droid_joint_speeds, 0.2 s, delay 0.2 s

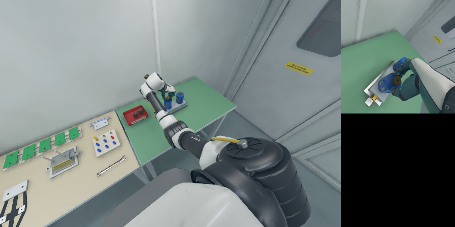R joints 40 5 65 -32 -94 70, 572 -370 147, -1 1 -100, 20 -98 -1, 33, tips 15 23 124, 24 71 126, 6 71 126, -10 40 61, -22 40 55. Torso joints 453. Base. Head -34 50. Camera 57 -46 701, 53 -36 -77, -56 -83 0

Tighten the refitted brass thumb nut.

[-0.32, 0.49, 0.61, 1.52, 0.39, -1.84, 0.66, 0.000, 0.000, 0.000, 0.000, 0.000, 0.000, 0.000, 0.000, 0.000, 0.000, -0.002, 0.007, 0.000, 0.000, 0.000, 0.000, 0.000, 0.000, 0.00, 0.00, 0.00]
